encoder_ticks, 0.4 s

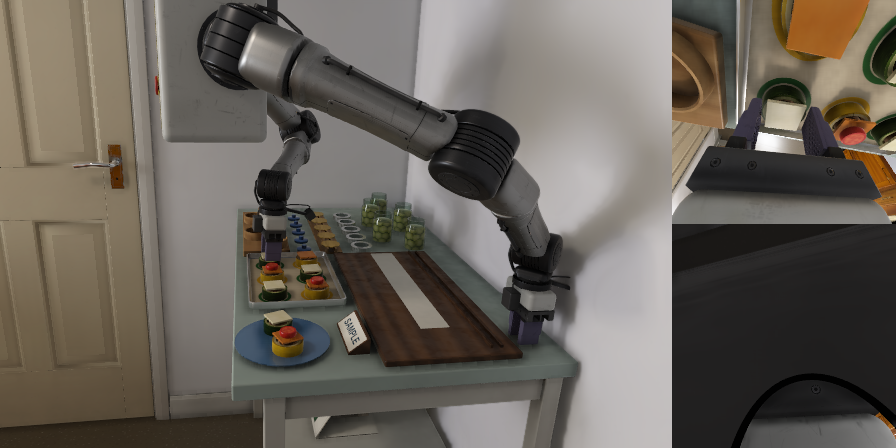R joints 68 34 -110 65 -95 53 -138, 567 -294 14, 0 0 -100, -11 -99 0, 27. L joints 51 39 -126 135 -154 76 -65, 140 162 41, -5 0 -100, 2 -100 0, 52. Torso joints 599. Base. Camera -38 -1059 495, 26 92 -29, 96 -26 4
2819,2435,796,2785,970,2655,477,27,2631,2493,611,3582,300,2918,1311,52,599,0,0,2048

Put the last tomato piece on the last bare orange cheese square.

2856,2462,793,2858,956,2682,519,25,2645,2501,616,3608,313,2934,1312,52,599,0,0,2048
